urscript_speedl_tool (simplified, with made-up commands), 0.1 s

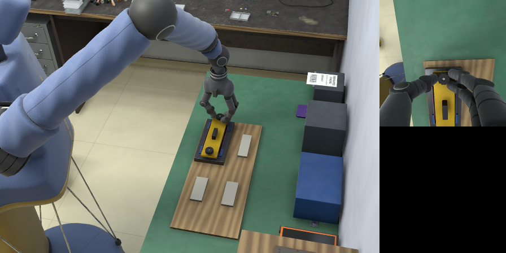R 42 1250 1424, 0 100 1, 94 0 -34, 21, tips 0 -22 176, 15 21 178, -15 21 178. Camera 2140, -4 68 74, 100 5 0

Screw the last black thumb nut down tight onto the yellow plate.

speedl(in_tool([0.015, -0.005, 0.000, 0.03, 0.02, 1.94]), a=5)
rq_move(249)
set_thumb([0.000, 0.019, -0.011])
set_index([0.000, -0.015, -0.011])
set_middle([0.000, -0.017, -0.014])
